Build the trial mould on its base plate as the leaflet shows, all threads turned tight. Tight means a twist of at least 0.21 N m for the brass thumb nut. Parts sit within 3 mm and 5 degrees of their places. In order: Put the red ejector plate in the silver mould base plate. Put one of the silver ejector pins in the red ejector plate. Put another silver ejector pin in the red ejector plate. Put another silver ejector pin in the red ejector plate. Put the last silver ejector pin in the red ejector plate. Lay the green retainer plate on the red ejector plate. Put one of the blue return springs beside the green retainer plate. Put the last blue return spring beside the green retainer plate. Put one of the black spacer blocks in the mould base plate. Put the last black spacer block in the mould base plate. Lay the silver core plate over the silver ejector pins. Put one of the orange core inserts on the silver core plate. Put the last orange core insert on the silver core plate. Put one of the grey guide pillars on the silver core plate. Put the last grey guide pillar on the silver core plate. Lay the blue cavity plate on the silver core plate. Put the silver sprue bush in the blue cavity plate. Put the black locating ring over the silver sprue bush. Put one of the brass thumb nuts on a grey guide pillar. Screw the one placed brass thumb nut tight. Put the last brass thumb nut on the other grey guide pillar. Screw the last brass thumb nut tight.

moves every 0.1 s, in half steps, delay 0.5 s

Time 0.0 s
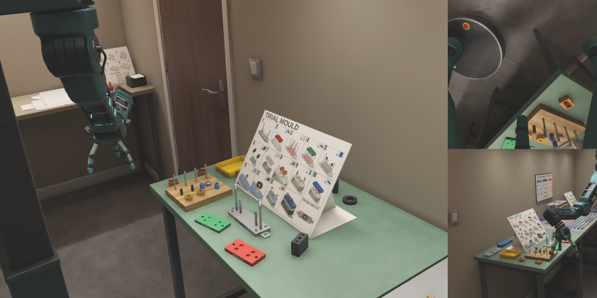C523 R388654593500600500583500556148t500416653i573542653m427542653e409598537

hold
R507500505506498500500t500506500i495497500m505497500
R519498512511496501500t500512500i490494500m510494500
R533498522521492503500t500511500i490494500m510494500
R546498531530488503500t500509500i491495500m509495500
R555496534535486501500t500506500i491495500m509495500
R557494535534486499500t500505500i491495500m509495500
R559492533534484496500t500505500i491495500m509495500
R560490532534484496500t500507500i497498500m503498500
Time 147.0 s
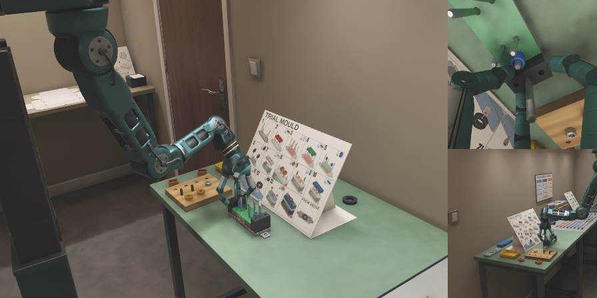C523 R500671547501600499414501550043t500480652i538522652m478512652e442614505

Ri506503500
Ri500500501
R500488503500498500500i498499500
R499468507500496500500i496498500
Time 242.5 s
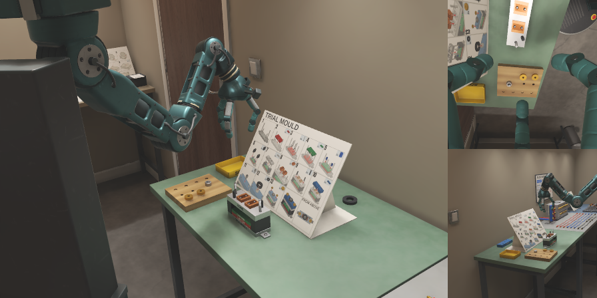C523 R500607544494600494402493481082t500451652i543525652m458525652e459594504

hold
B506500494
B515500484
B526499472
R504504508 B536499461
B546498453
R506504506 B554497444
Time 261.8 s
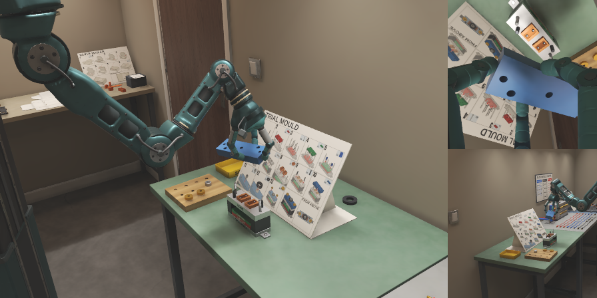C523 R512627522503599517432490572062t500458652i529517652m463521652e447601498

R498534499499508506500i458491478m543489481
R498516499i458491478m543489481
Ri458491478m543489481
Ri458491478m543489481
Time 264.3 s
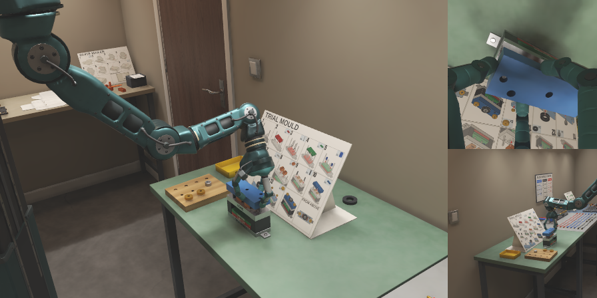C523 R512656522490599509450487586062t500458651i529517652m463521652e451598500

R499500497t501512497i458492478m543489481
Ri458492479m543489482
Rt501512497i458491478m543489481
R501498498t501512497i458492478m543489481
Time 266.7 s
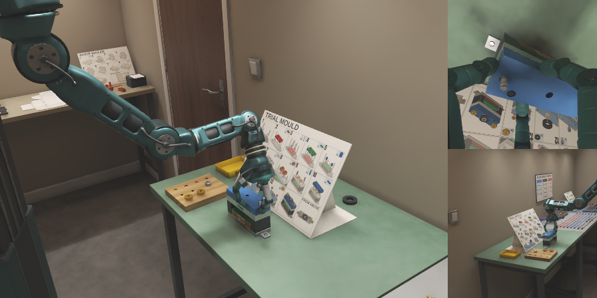C523 R512661522490599509450487586057t500461651i527516651m465520651e451598500

Rt500494501i502501500m497501500
R497502501t500495500i502501500m498501500
Rt500494500i505503500m496503500
Rt500489500i517510499m490506500
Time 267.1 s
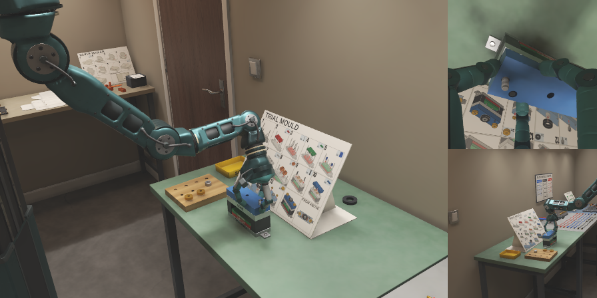C523 R512661521490599509450487586058t500462651i528516652m465520652e451598500

R500500500t500489501i519511500m486508500
Ri513507500m491505500
Rm498501500
hold
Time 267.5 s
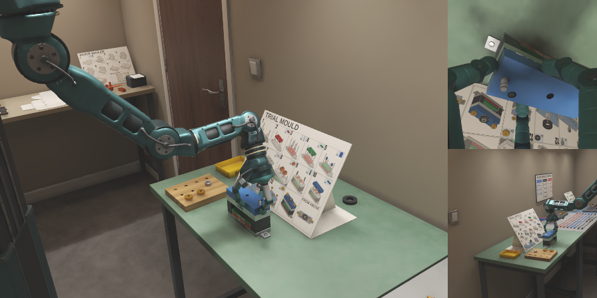C523 R512662522490599509450487586067t500456652i531518652m461522652e451598500

R500498500
R500482500
R500462500
R500440500
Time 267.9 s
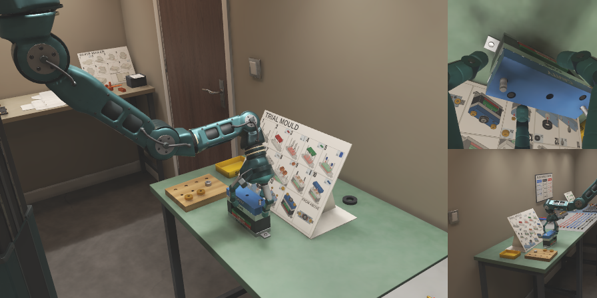C523 R511662522490599509450487586095t500445653i548528652m451528652e451598500

R500422500
R496422505498496499500
R492436514498492499500t500502500i498499501m503499501
R484462528500486500500t500508500i493496501m507496501
R476484540501480498500t500512500i489494500m511494500
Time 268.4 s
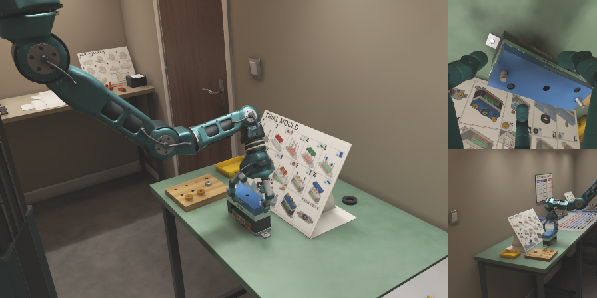C523 R512654522490599509450487586094t500445653i548528652m451528652e451598500

R468506549502472496500t500512500i490494500m510494500
R464520557500468496500t500512500i490494500m510494500
R462526562500466496500t500512500i489494500m510494500
R462526562501466494500t500512500i489494500m511494500
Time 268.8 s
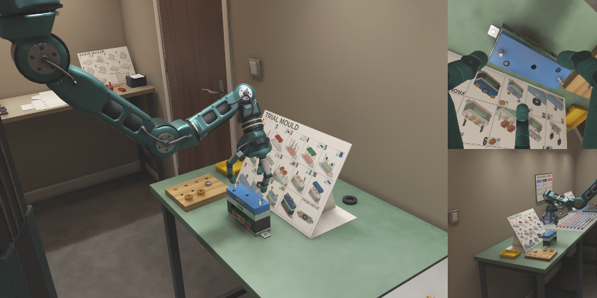C523 R509640526491599508444488582085t500450653i544526653m455526653e450597502

R462526562502466494500i490494500m511494500
R463526560502468496500t500506500i495497500m505497500
R463524560500466496500t500501500i499499500
R462526562500466496500t500507498i492495497m507496497
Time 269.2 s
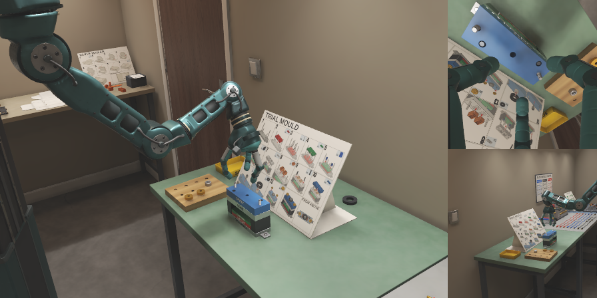C523 R502644537492600506428490568059t500463653i533519653m466519653e444600506

R462526562502466496500t500501500i498499500m502499500
R462526562502466496500t500504499i494497498m505497498
R462524562500468496500t500498501i502501501m499501501
R464524563500466496500
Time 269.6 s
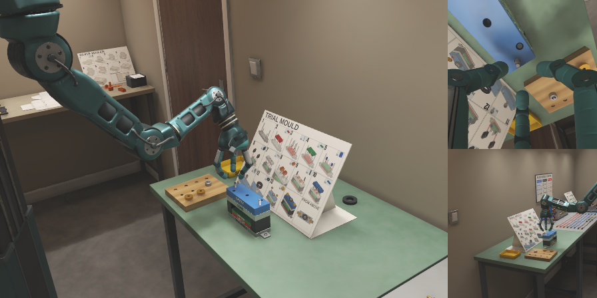C523 R494650552495600504411494545040t500472653i525514653m475514653e437602510

R465524561500466496500
R463526560499466497500
R462524562499466497500
R463524560499468497500
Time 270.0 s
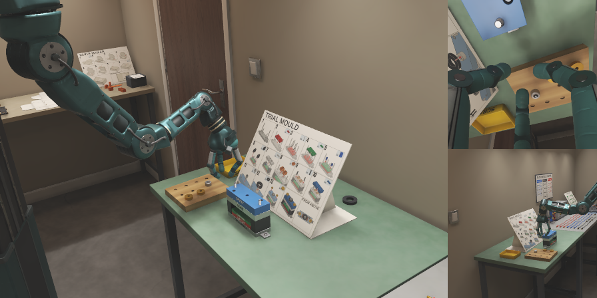C523 R486655564497600503403496524031t500475652i520512651m479512651e432602514

R468528554499472497500
R474530545501476498500
R484528528501484498500
R493522510
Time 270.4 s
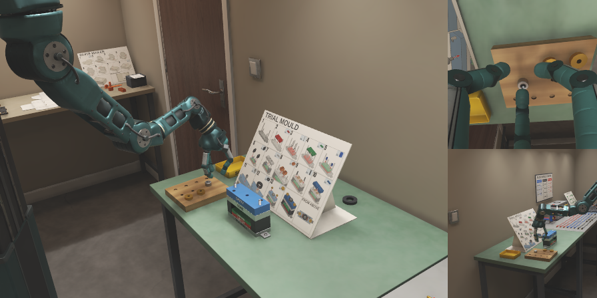C523 R479660578499600501400499498035t500474653i522513652m478513652e428600520

R499512502
hold
hold
hold
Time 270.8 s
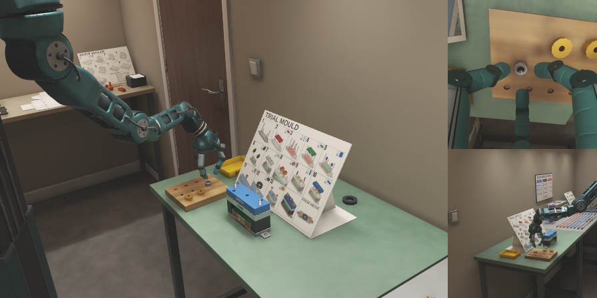C523 R473667587500600499402500480035t500474653i522513652m478513652e427596526

hold
R500508500
R502516501
R501522503502500501500
R501524503
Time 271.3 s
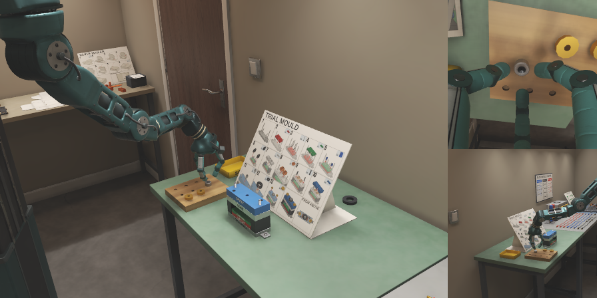C523 R473668587500600500402500480035t500474653i522513652m478513652e427595526

R502522501
R500520500
R500514500
R500508500
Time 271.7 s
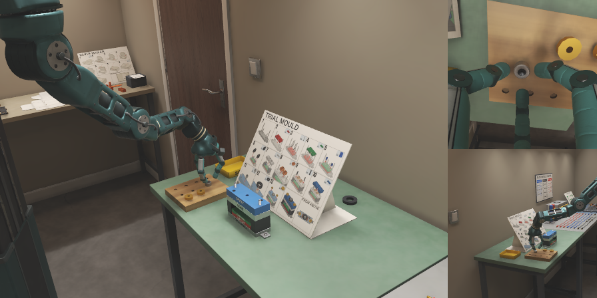C523 R473672588500600500402500480035t500474653i522513652m478513652e427594528

hold
hold
Rt500503500i498499500m502499500
Rt500505500i496498500m504498500
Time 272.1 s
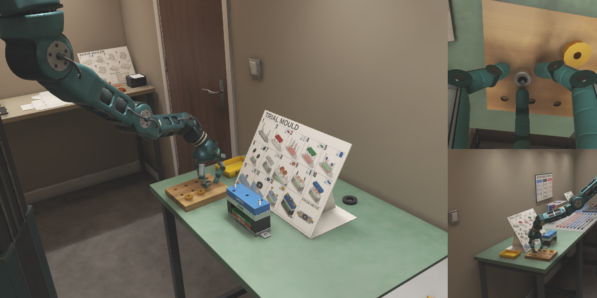C523 R473676588500600501402500480035t500474653i522513652m478513652e429591530

Rt500505500
Rt500505500i496498500m504498500
Rt500505500i496498500m504498500
Rt500505500i496498500m504498500
Rt500505500i496498500m501500500
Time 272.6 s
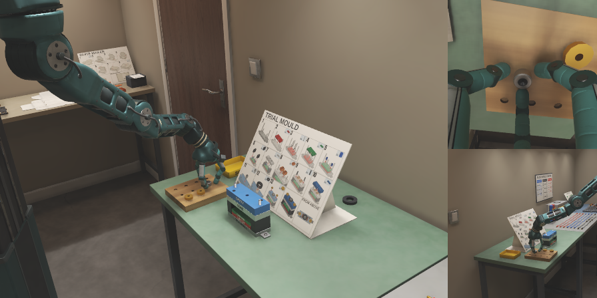C523 R473676588500600501402500480032t500476653i521512652m479512652e429590530

Rt500502499i498499499m502499499
Rt500506497i493496496m508495496
Rt500509495i488493493m513492493
Rt500507496i491495495m511494495
